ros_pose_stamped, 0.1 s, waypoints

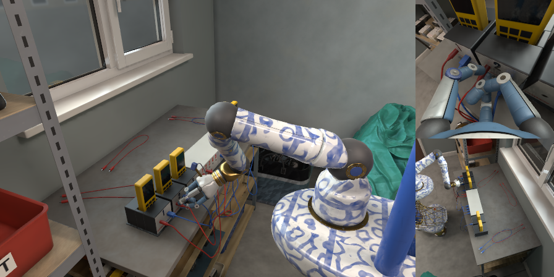R 558 57 813, 66 59 -48, 24 -76 -61, 12, tips 0 -8 142, -18 -10 95, -9 11 147. Base. Camera 77 726 1501, 42 -78 -47, -89 -46 -4
pose: {position: {x: 0.5585, y: 0.0566, z: 0.8128}, orientation: {x: -0.859, y: 0.013, z: -0.377, w: 0.346}}
gripper: {position: 0.0120}
thumb: {thumb_x: 0.0000, thumb_y: -0.0075, thumb_z: 0.1417}
index: {index_x: -0.0179, index_y: -0.0101, index_z: 0.0949}
middle: {middle_x: -0.0088, middle_y: 0.0109, middle_z: 0.1473}
base: {forward: 0.0000, left: 0.0000, turn_left: 0.000}

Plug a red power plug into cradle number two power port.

pose: {position: {x: 0.5588, y: 0.0576, z: 0.8115}, orientation: {x: -0.859, y: 0.015, z: -0.377, w: 0.346}}
gripper: {position: 0.0094}
thumb: {thumb_x: 0.0000, thumb_y: 0.0068, thumb_z: 0.1319}
index: {index_x: -0.0178, index_y: -0.0100, index_z: 0.0955}
middle: {middle_x: 0.0023, middle_y: -0.0105, middle_z: 0.1364}
base: {forward: 0.0001, left: 0.0001, turn_left: 0.000}
